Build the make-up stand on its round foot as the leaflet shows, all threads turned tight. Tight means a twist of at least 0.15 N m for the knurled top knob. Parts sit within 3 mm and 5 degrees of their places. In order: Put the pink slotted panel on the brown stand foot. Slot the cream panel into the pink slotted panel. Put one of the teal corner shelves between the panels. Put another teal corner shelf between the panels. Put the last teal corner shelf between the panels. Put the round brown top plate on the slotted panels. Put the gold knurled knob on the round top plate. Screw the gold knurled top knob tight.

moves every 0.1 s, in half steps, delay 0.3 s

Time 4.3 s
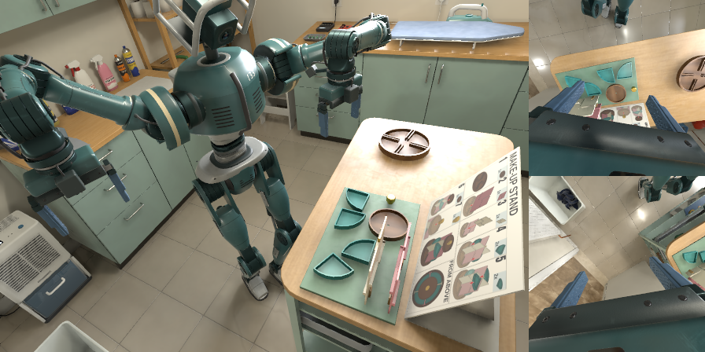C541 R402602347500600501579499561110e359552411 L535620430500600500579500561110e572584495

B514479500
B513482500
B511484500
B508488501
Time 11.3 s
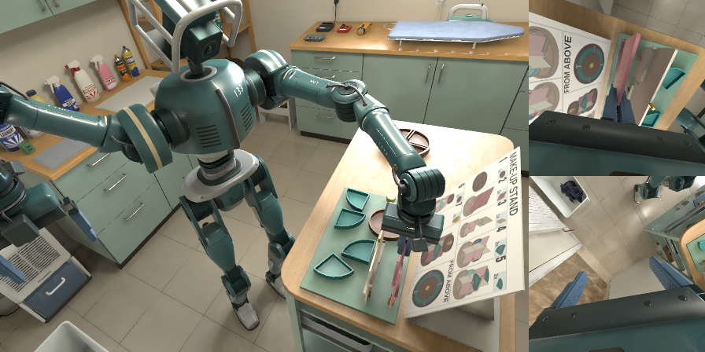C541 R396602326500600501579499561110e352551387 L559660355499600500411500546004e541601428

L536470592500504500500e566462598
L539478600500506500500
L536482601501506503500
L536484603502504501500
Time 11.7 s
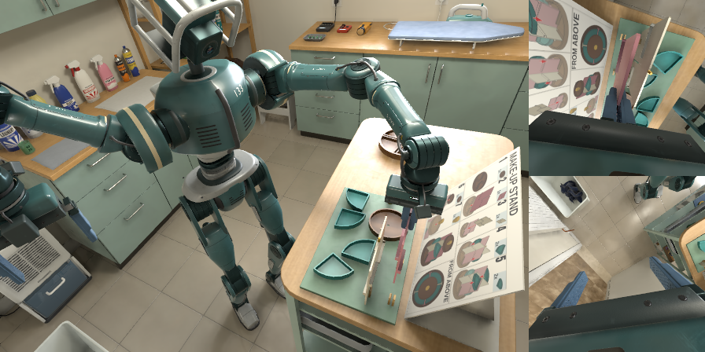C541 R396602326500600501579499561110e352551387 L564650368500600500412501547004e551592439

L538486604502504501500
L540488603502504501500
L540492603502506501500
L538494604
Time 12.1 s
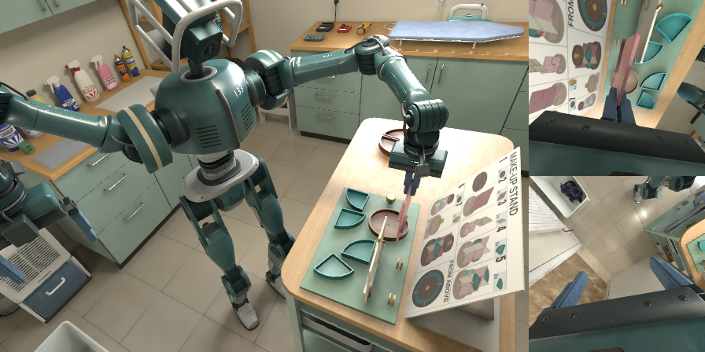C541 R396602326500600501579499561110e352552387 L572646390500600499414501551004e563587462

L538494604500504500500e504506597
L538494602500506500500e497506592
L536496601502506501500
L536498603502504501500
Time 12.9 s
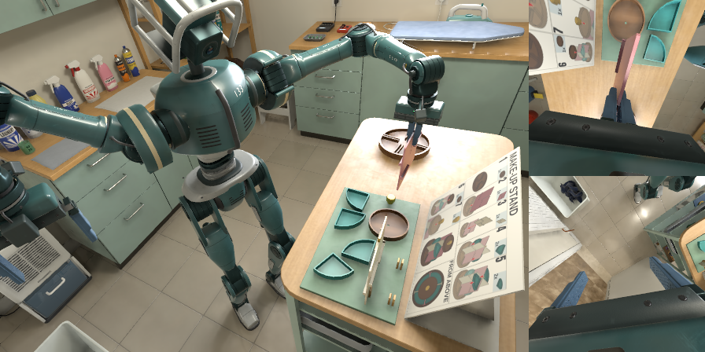C541 R396602326500600501579499561110e352552387 L589644436500600499418501557004e566592505

L536506601500506500500
L536510601
L536512601502504501500
L536516601502506501500
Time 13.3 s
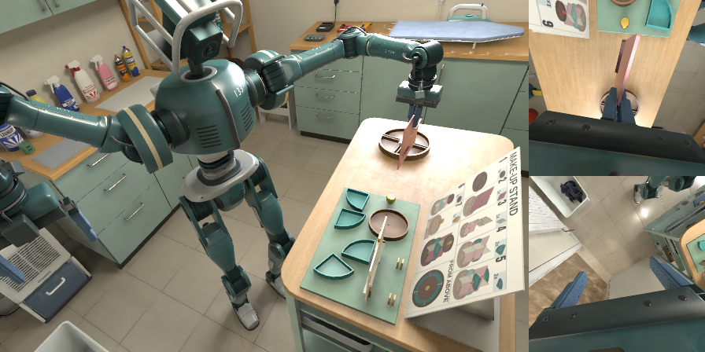C541 R396602326500600501579499561110e352552387 L597645459500600499420500560004e560599522

L537520599
L536530597501504498500
L533538589501504498500
L525542571e482518517
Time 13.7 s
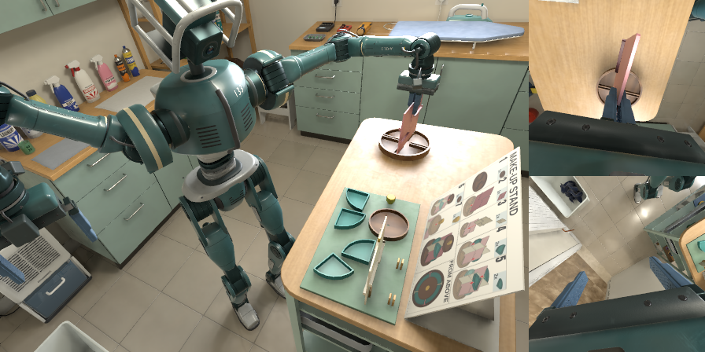C541 R396602326500600501579499561110e352552387 L605648482499600499423500563004e554605533

L518540546500502500500e490518509
L509530525e496508505
L504516512
L502506505
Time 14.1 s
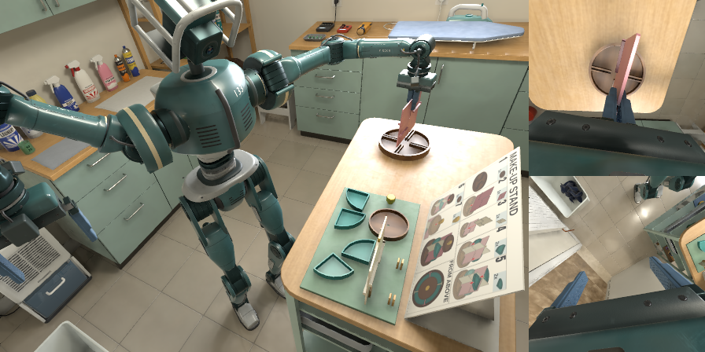C541 R396602326500600501579499561110e352552387 L612657499500600499424500565004e549609539

L501504503
hold
hold
L500498500
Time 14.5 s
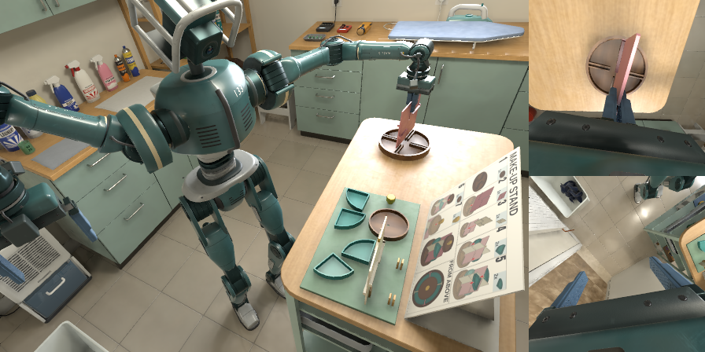C541 R396602326500600501579499561110e352552387 L613660502500600499424501565004e548610539

hold
L501500498
L499508497501502498500
L497518497
L497522497
L499520497
L500520500
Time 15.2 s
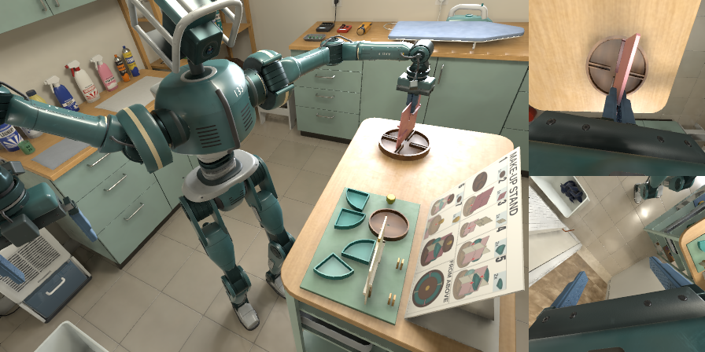C541 R396602326500600501579499561110e352552387 L613662502501600500425501566004e548610540

L500518500
L500510500
hold
hold
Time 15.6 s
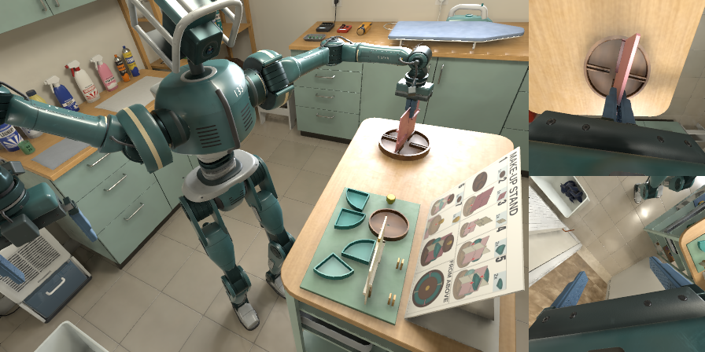C541 R396602326500600501579499561110e352552387 L612667501501600500425501566004e548610540

L500502500500500500520
hold
hold
hold
hold
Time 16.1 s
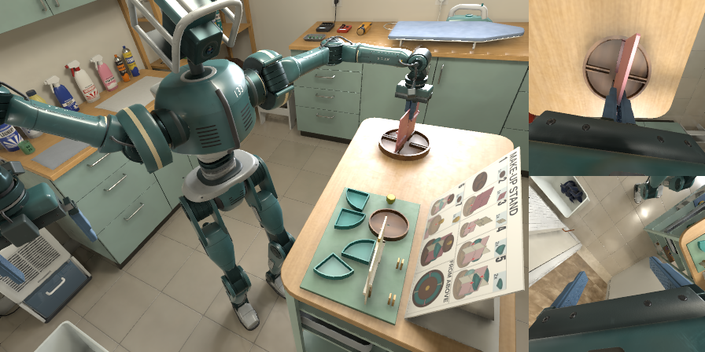C541 R396602326500600501579499561110e352552387 L612668501500600499425501566006e548610540

hold
L500490500
L500474500
L500456500
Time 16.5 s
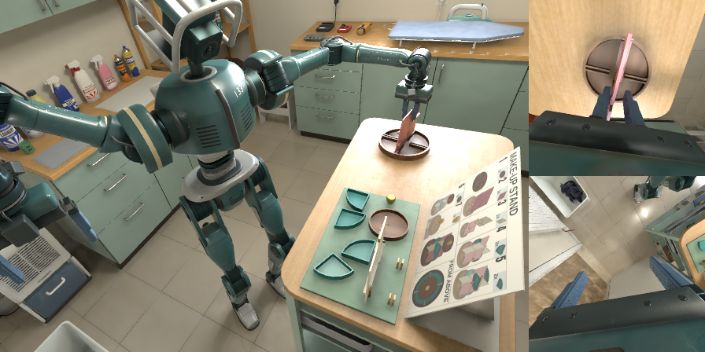C541 R396602326500600501579499561110e352552387 L612668501501600499425501566024e548610540

L500444500
L498440495
L495442487
L485450468499500502500
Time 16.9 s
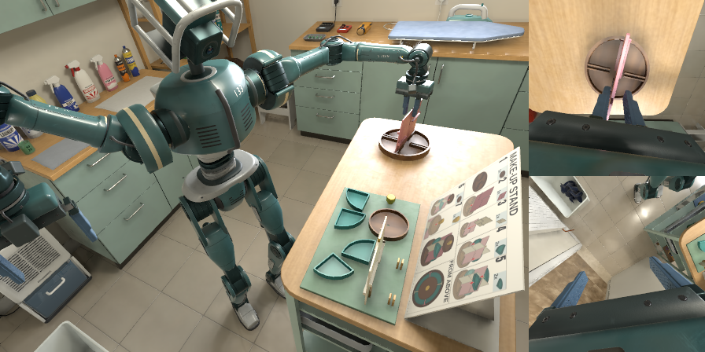C541 R396602326500600501579499561110e352552387 L612662501501600499425501566024e548610540

L472460441498498504500
L463470420497496503500
L459478410496494505500
L454482406495494507500
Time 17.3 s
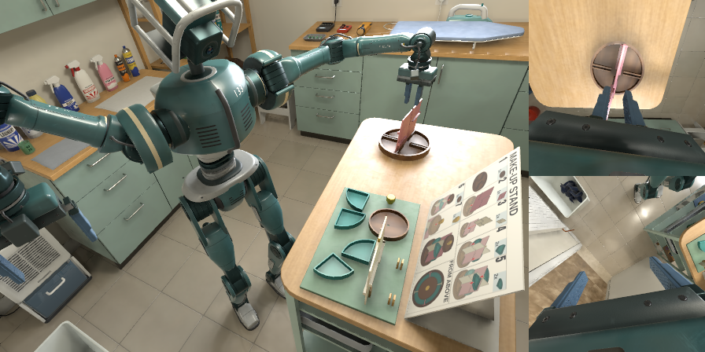C541 R396602326500600501579499561110e352552387 L611650498500600499425501566024e549609539

L453484403493496506500
L455488404493496506505
L455492404493494506500
L453494403492494503500
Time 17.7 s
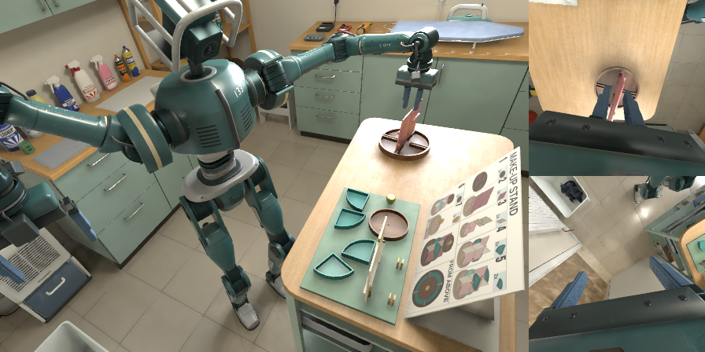C541 R396602326500600501579499561110e352552387 L602644479497600496422500563024e553605534

Re501500498 L453494403492496503500e522470457
L456494402493496506500
L456494402493494506500
L453500403493494506500
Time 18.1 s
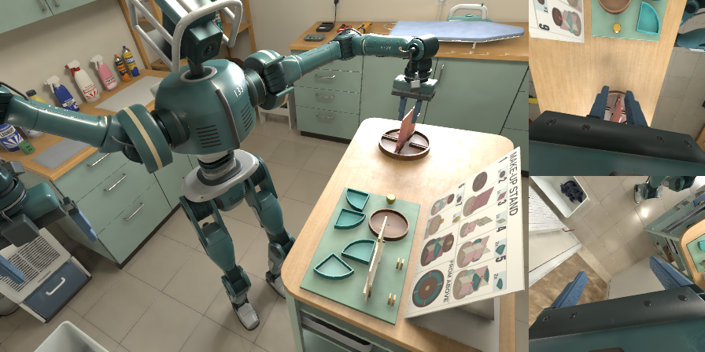C541 R396602326500600501579499561110e352552387 L591642457494599491420500560029e558601526

L455498404492496503500
L455498404492496503500
L455502404491494505500e514474430
L456504402491494505500e511478427
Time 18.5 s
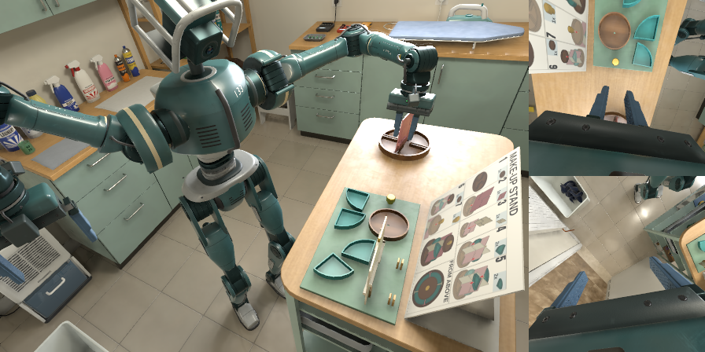C541 R396602326500600501579499561110e352552387 L581641435490599487418499557029e563594514

L456502402492496503500e508484423
L453504403492496503500e504486422
L453506403492494503500
L456508402492494503500
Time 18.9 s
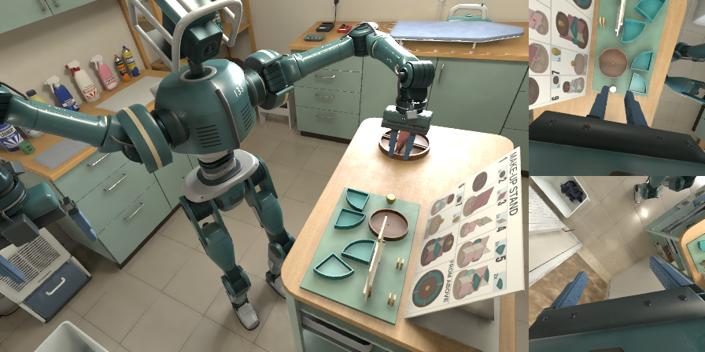C541 R396602326500600501579499561110e352552387 L571641414487597481415499553029e567589498

L457512405492494503500
L457516405492496503500
L456520406492496503500
L462524419492496503500
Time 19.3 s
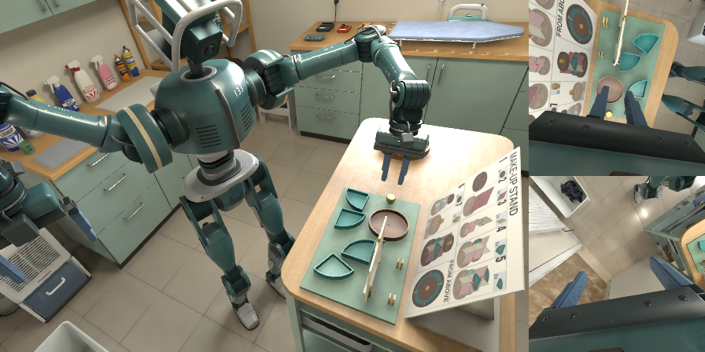C541 R396602326500600501579499561110e352552387 L560643392486596476413499550029e567587480

L474528442
L485524463e487504462
L493516480498498499500
L497508490
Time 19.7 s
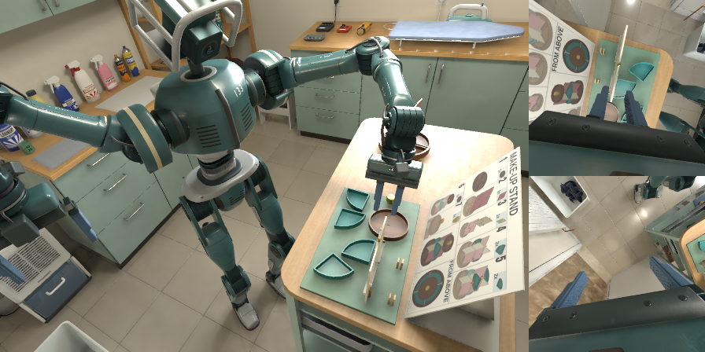C541 R396602326500600501579499561110e352552387 L551647372483594471412499547029e563589463

L500504496
L501502498
hold
hold
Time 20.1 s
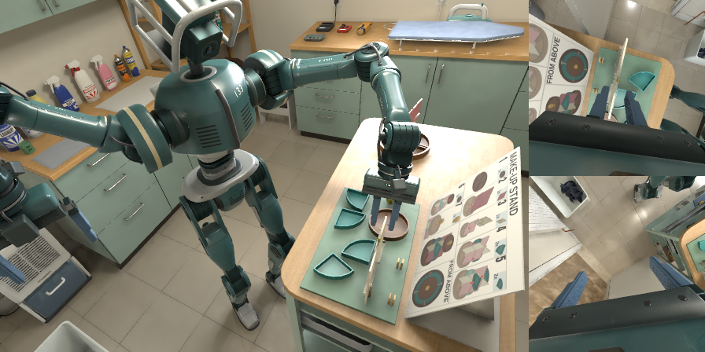C541 R396602326500600501579499561110e352552387 L548651366484594470411499546029e562590457

L498514499
L498530499
L498544499
L500550500
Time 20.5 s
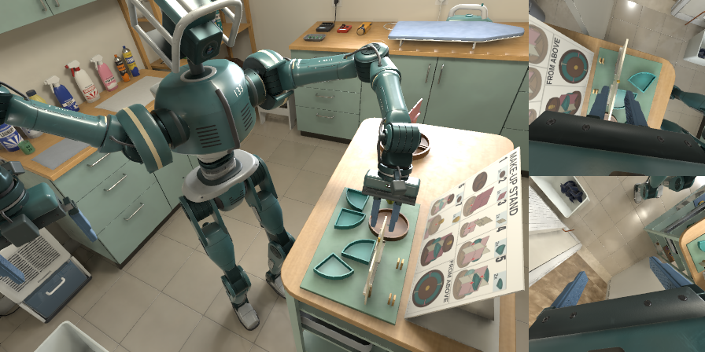C541 R396602326500600501579499561110e352552387 L548652366484594470411500546029e562590457

L500552500
L500546500
L500536500
L502524501
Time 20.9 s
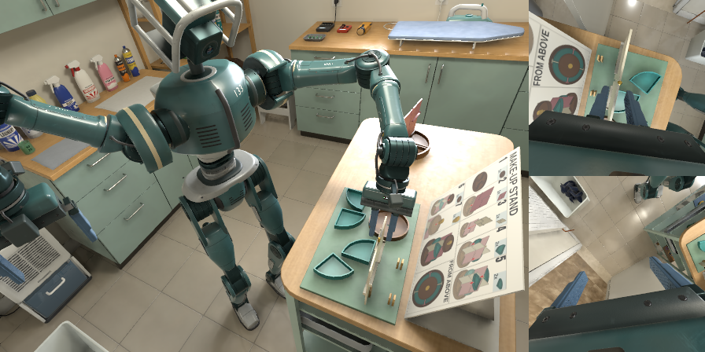C541 R396602326500600501579499561110e352552387 L548662366484594470411500546029e562594456

L500512500
L500504500
hold
L500500500500500500471
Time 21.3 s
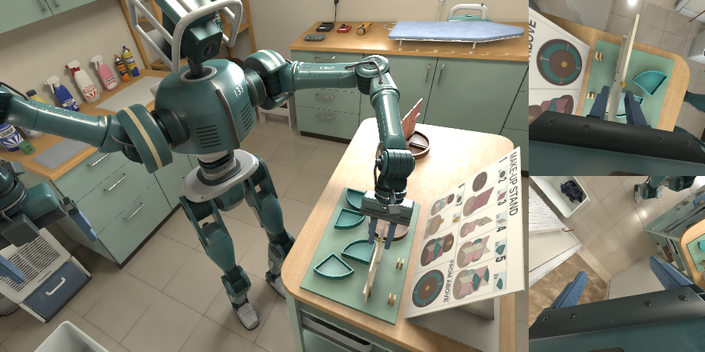C541 R396602326500600501579499561110e352552387 L548669366484594470411500546029e562598455

hold
hold
hold
hold
hold
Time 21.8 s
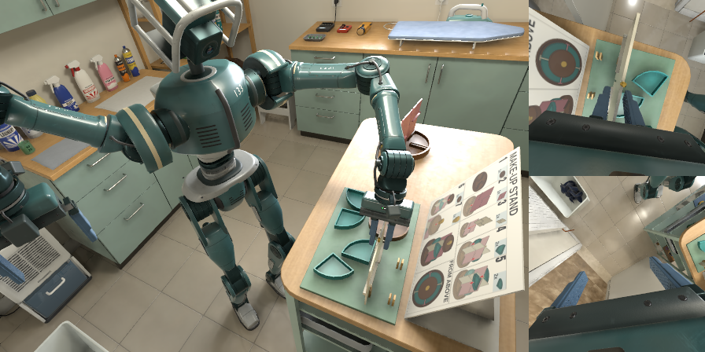C541 R396602326500600501579499561110e352552387 L548669366484594470411500546019e562599455

hold
hold
L500482500
L500462500
L500444500
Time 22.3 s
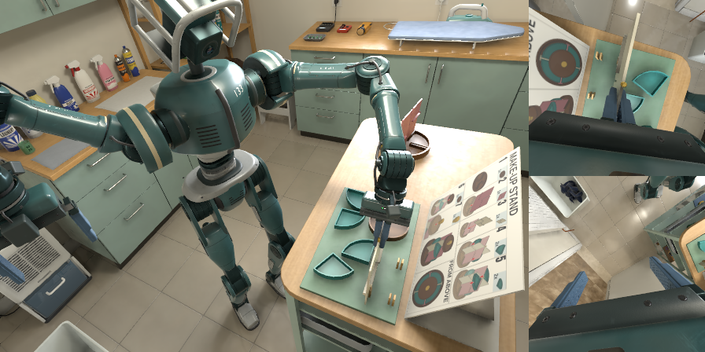C541 R396602326500600501579499561110e352552387 L548669366484594470411500546004e562599455

L501434503
L503424508498496499500
L508416516499490497500e502454527
L517412533498480495500e504446543
